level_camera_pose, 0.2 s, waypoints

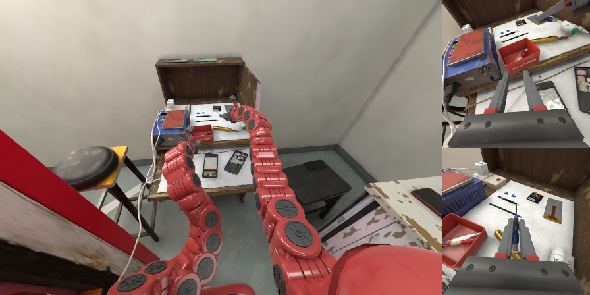R 10 447 764, -46 47 76, 85 0 52, 12. L -128 466 550, 5 47 88, 99 12 -12, 30. Camera 589, 0 68 74, 100 0 0
R502612441454547576585500552012 L468616388505547588599512488030

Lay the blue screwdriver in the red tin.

R491608432441551563573499568009
